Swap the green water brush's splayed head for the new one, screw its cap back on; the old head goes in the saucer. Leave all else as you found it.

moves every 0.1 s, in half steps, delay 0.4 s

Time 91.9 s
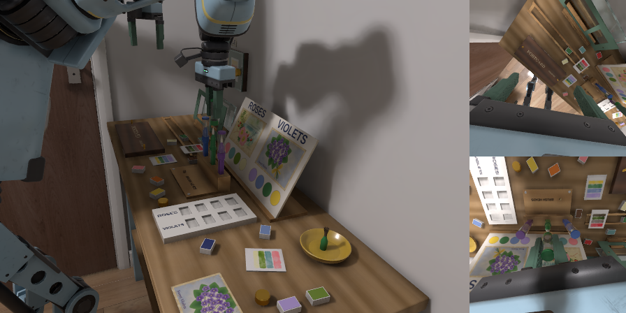C524 R489568459500600500441500581019e499480390 L430535534500600500583500444110e356497547

R500540500
R500544500
R500540500
R498532501
R500524500
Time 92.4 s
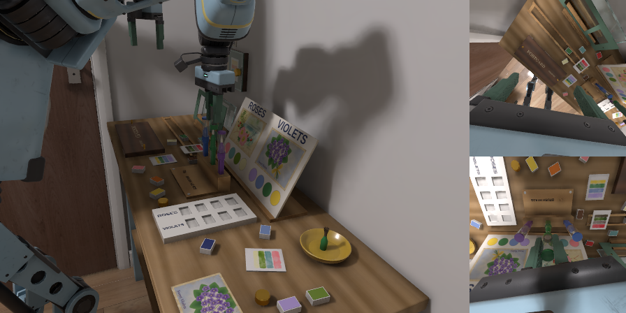C524 R489571459500600500441500581019e499481391 L430535534500600500583500444110e356497547

R500518500
R500512500
hold
hold
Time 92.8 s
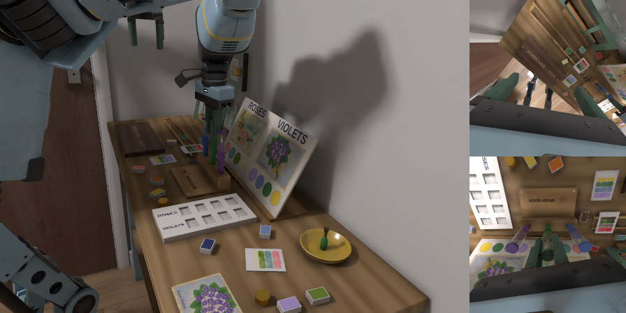C524 R489581459500600500441500581019e501484395 L430535534500600500583500444110e356497547

hold
R502502499500544500500e501506497
R502502499500586500500
R502502499500602500500
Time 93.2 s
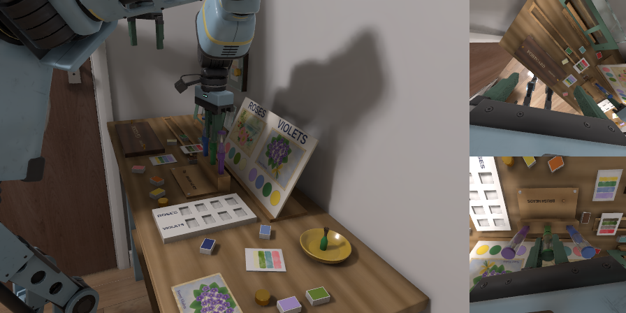C524 R489583459500600500441500581019e501484396 L430535534500600500583500444110e356497547

R502502499499604498500
R502502499499604498500
R502502499498604501500e501504502
R502502499498604501500
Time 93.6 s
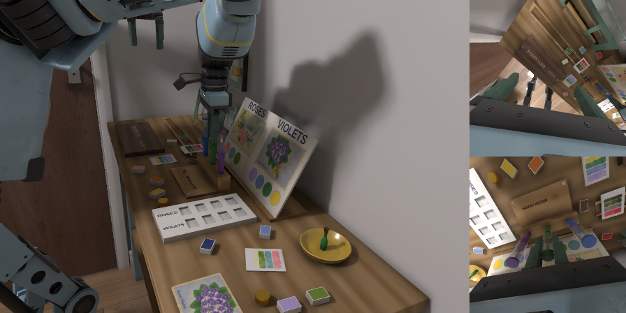C524 R489583459499600500478500598019e501485396 L430535534500600500583500444110e356497547

R501502497500602500500
R501502497500604500500
R501502497498604501500
R500502500498602501500e500502506
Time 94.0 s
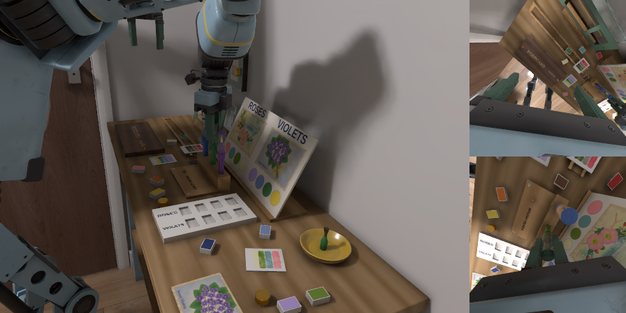C524 R489583459499600500554500584019e501485396 L430536534500600500583500444110e356497547

R499502498498602501500
R499502498498602501500
R499502498498602501500
R499502498498602501500e502506499
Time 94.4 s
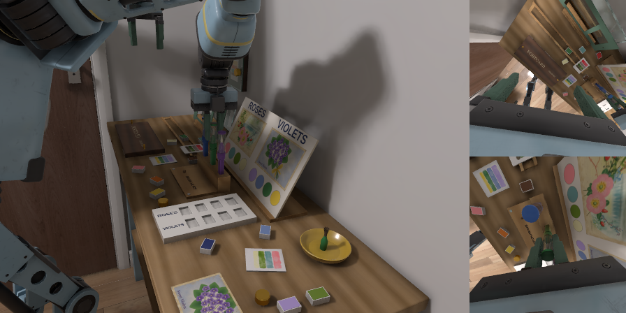C524 R489583459500600501598500521019e501485395 L430535534500600500583500444110e356497547

R499502498499604503500
R499502498501604502500
R499502498500604500500
R500502500498602501500
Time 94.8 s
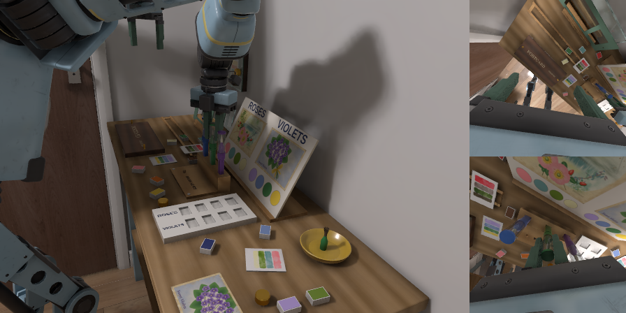C524 R489584459500600501584500446019e501484396 L430535534500600500583500444110e356497547

R500502500499602503500
R500502500501602502500
R498502501500602500500
R498502501500604500500e502506499
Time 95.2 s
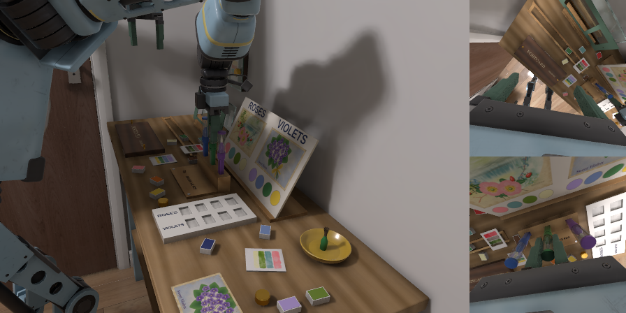C524 R489584459501600500521500402019e501485395 L430535534500600500583500444110e356497547

R500502500500596500510
R500502500503560501500
hold
R500500500500502500500
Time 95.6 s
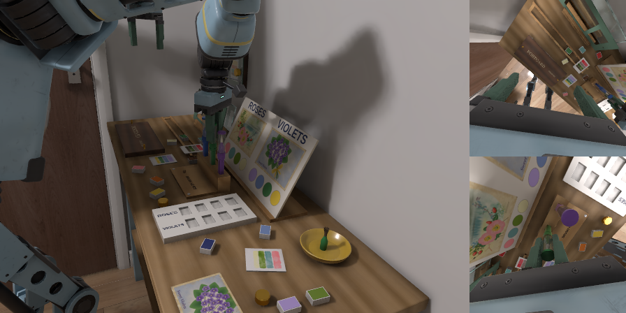C524 R489584459500600500447500415019e501484397 L430535534500600500583500444110e356497547

hold
hold
hold
R500500500500456500500
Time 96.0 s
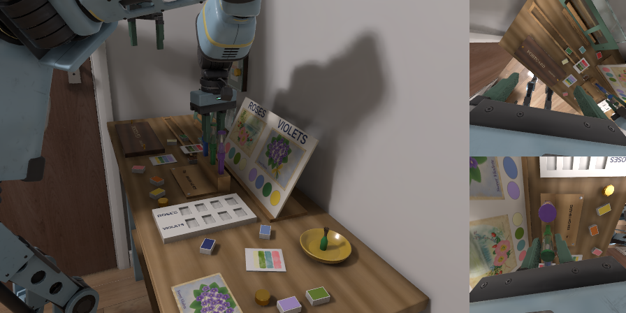C524 R489584459500600500420500440029e501486395 L430535534500600500583500444110e356497547

R500500500500412500500
R500500500500396500500
R500500500500394500500
R501500502500396500500
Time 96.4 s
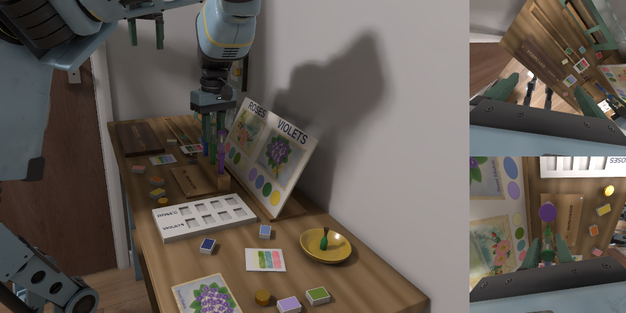C524 R489584459500600500423500437029e501485396 L430535534500600500583500444110e356496547

R501500502500396500500
R500500500500394500500
R500500500500394500500e501506497
R500500500500394500500
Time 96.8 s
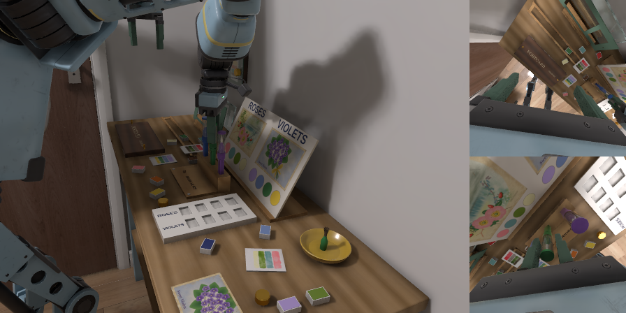C524 R489584459500600500490500400029e501485396 L430535534500600500583500444110e356496547

R500500500500396500500
R500498500500394500500
R500500500500394500500
R500500500502396499500
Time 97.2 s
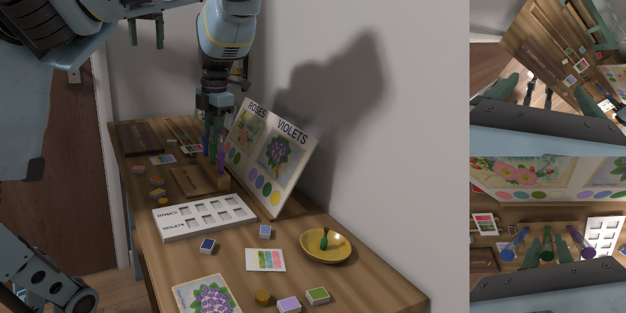C524 R489584459500600500565500424029e501485396 L430536534500600500583500444110e356497547

R500500500502396499500
R500500500499396498500
R500500500499396498500
R500500500500394500500e501506497
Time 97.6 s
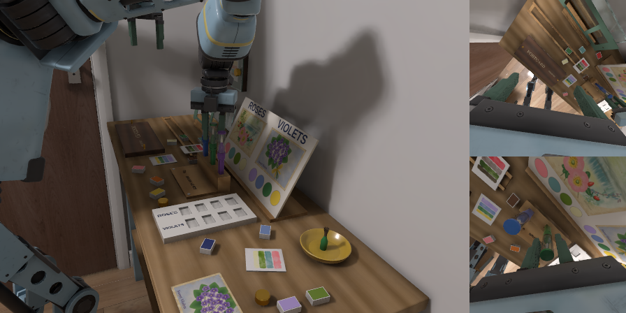C524 R489584459499600500600501494029e501485396 L430535534500600500583500444110e356497547

R500500500500396500500
R502500499500394500500
R503500501500394500500
R500500500500396500500
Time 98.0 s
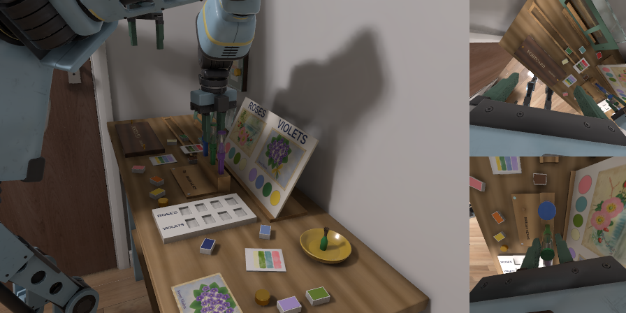C524 R489584459500600500574500567029e501485396 L430535534500600500583500444110e356497547

R500500500500396500500
R500500500500396500500
R500500500502396499500
R500500500502396499500
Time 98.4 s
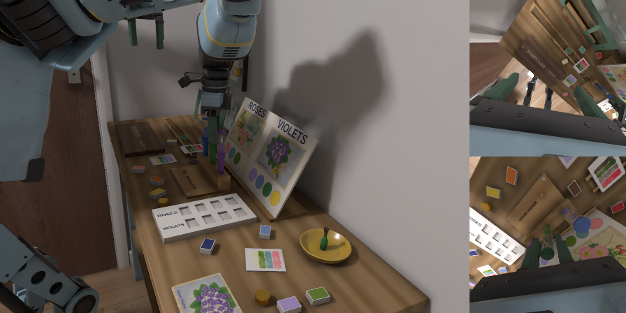C524 R489584459500600500503500600029e501485396 L430535534500600500583500444110e356497547

R500500500499396498500e501504502
R500500500499394498500
R500500500500402500500
R500502500500440500500
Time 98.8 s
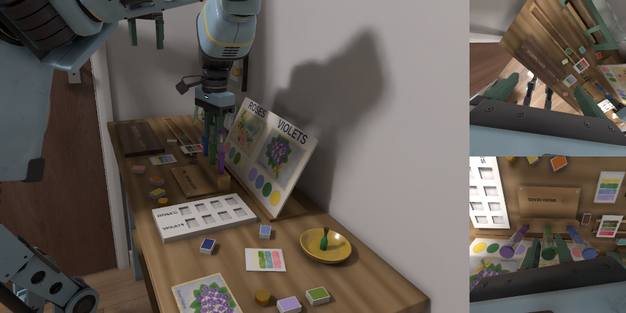C524 R489584459500600500431500572029e501485396 L430535534500600500583500444110e356497547

R500500500500480500500
R500500500
R500500500500500500483
hold
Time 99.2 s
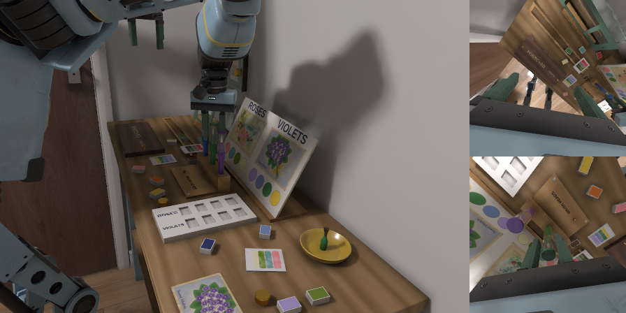C524 R489584459501600500400501507029e501485396 L430535534500600500583500444110e356497547

hold
R503500501500502500500
hold
R502500499500500500490
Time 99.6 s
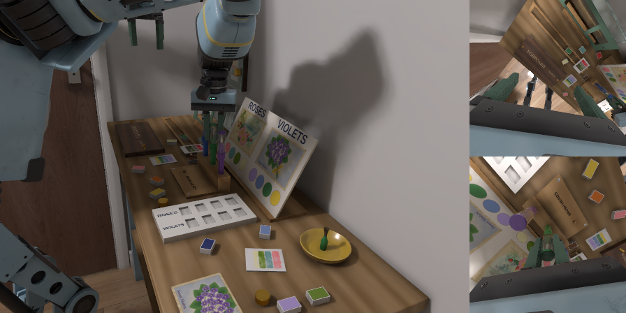C524 R489584459500600500400500502020e501485396 L430535534500600500583500444110e356497547

hold
hold
R500500500499544498500
R500500500499588498500
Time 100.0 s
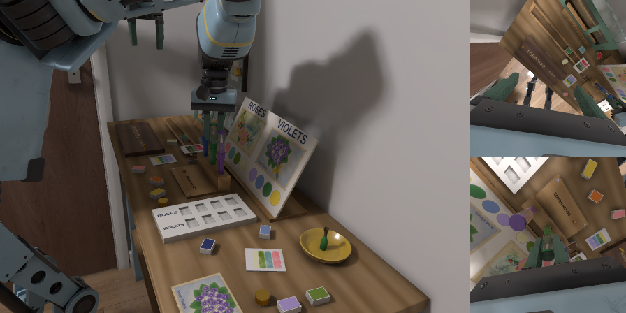C524 R489584459500600500400500503020e501485396 L430535534500600500583500444110e356497547

R501500502500602500500
R503500501500602500500e501504497
R502500499500602500500
R500500500499602498500
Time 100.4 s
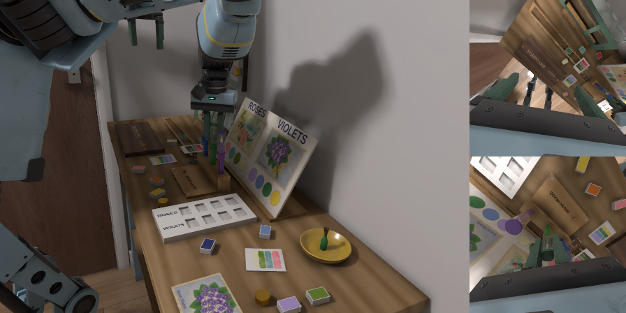C524 R489584459500600500403500526020e501485396 L430535534500600500583500444110e356497547

R500500500499602498500
R501500502500602500500
R503500501500604500500e501504497
R503500501499602498500
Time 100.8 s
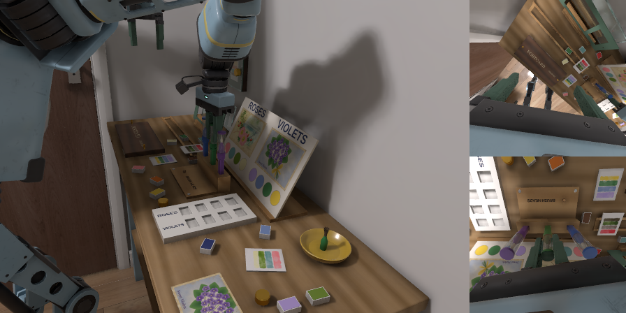C524 R489584459499600500450500586020e501485396 L430535534500600500583500444110e356497547

R500502500501602497500
R500502500502604499500
R502500499500602500500
R503500501500602500500
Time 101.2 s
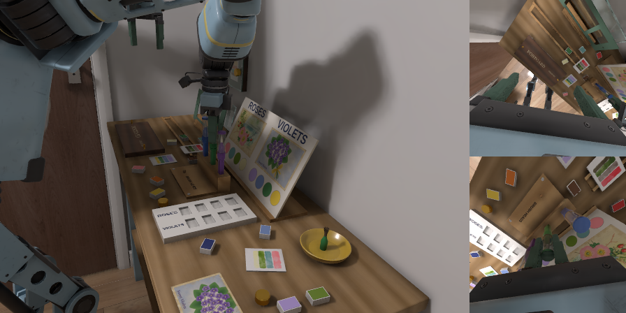C524 R489584459499600499525501597020e501485396 L430535534500600500583500444110e356497547

R501500502500604500500e501504497
R501500502499604498500
R503500501499602498500
R502502499502602499500
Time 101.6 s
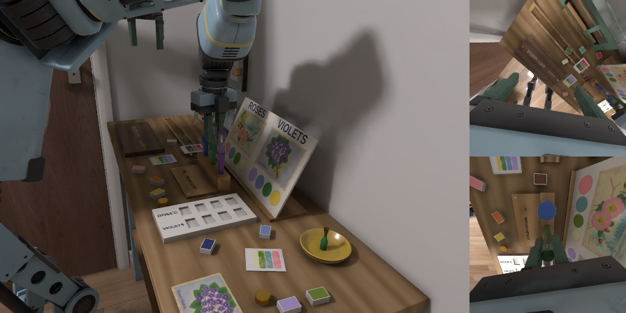C524 R489584459499600500586501551020e501485396 L430535534500600500583500444110e356497547

R502502499502604499500
R503500501500602500500
R501500502499602498500e502506499
R501500502499604498500
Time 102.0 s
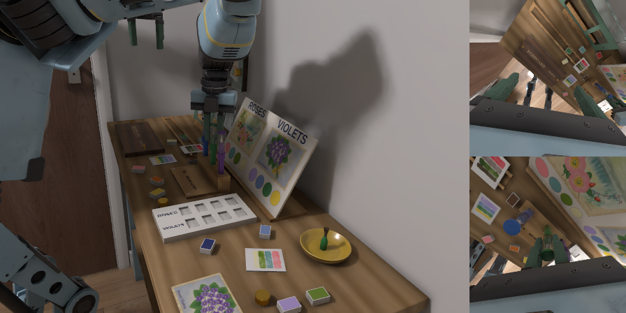C524 R489584459499600500597501476020e501485397 L430535534500600500583500444110e356497547

R503500501502604499500
R503500501502602499500
R503500501501604497500
R503500501499600498500
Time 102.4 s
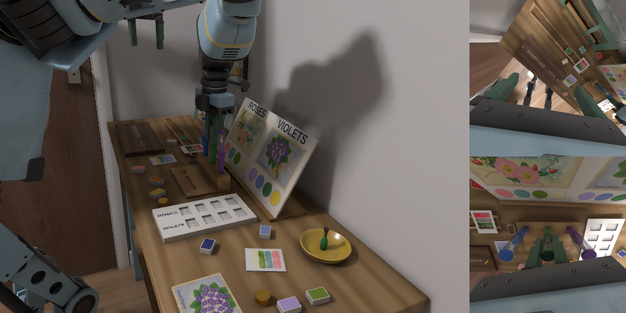C524 R489584459500600500552500414020e501486396 L430535534500600500583500444110e356497547

R503500501499582498500
R500500500502562499500
R499500503502536499500
R499500503
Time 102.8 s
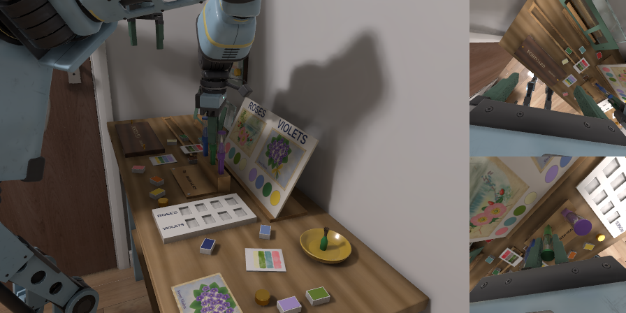C524 R489585459500600500476500403020e501486396 L430535534500600500583500444110e356497547

hold
hold
R499500503503502501516
hold
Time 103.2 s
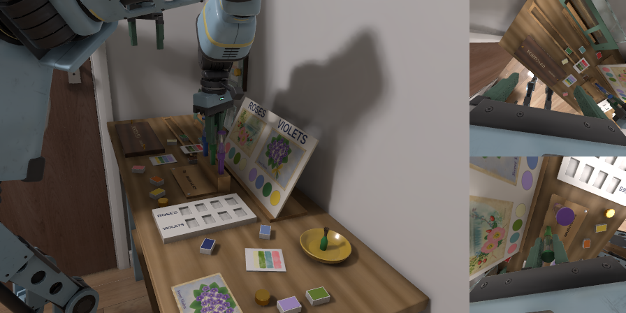C524 R489585459500600499443500418020e501485397 L430535534500600500583500444110e356497547

hold
hold
R499498498500498500500
R499486498500484500500
R500470500500468500500
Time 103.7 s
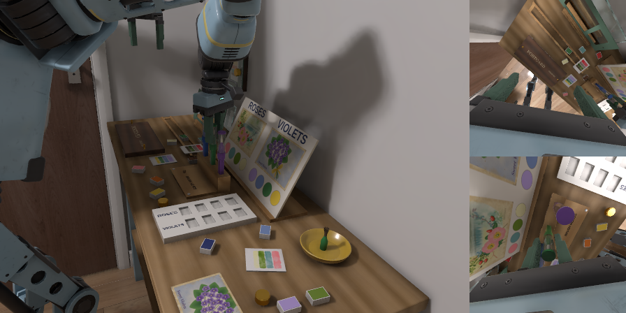C524 R489585459500600500442500418035e501485397 L430535534500600500583500444110e356497547

R500444500500462500500
R499424498499462498500
R494412496499462498500
R484412494498462501540e489486463
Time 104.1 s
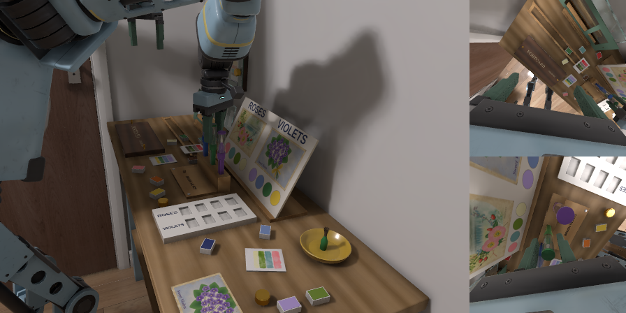C524 R489583459500600501446500416036e501485396 L430535534500600500583500444110e356497547

R466420486498462501540
R451432477500462500539
R444442474500462500500
R442458474498462501500
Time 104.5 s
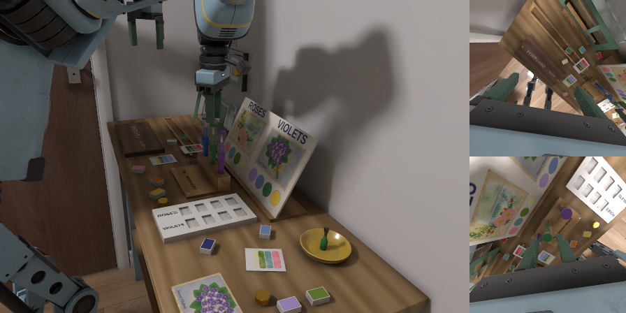C524 R489568458501600501473501404036e499480389 L430535534500600500583500444110e356497547

R448470478498462501500
R460476482500462500500
R473484487500462500500
R482490492498466501500
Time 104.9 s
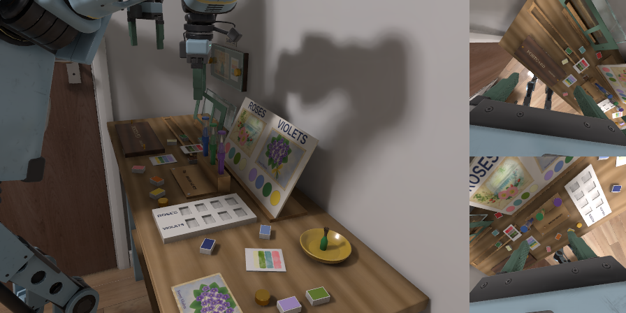C524 R479552454500600501502501400080e496478381 L430535534500600500583500444110e356497547

R492496497498480501500
hold
hold
R500500500500500500500
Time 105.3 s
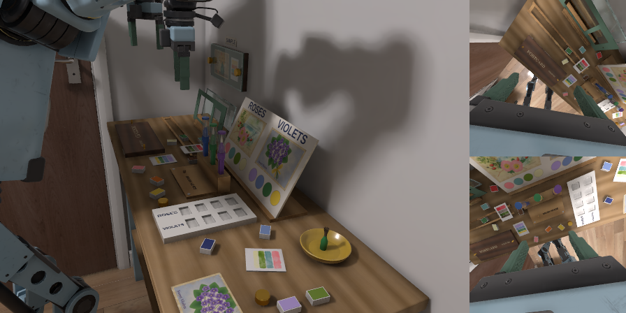C524 R470546450500600501532501405080e495477378 L430535534500600500583500444110e356497547

hold
hold
hold
hold
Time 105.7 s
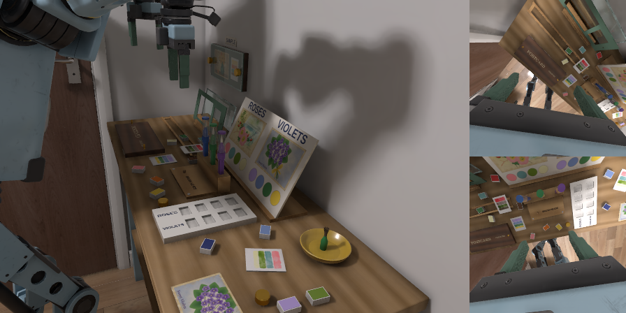C524 R469546450500600500540500408080e495477378 L430535534500600500583500444110e356497547

hold
hold
hold
hold
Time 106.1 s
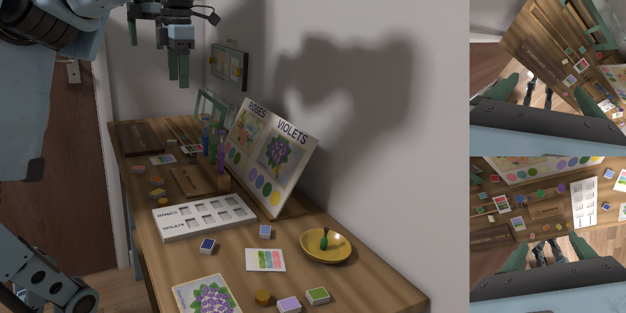C524 R469546450500600500540500408080e495477378 L430535534500600500583500444110e356497547

hold
hold
hold
hold
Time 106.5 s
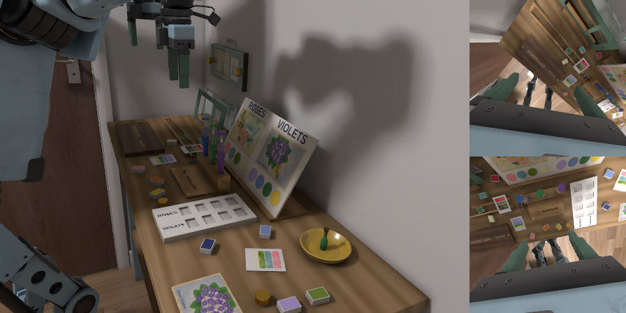C524 R469546450500600500540500408080e495477378 L430535534500600500583500444110e356497547

done
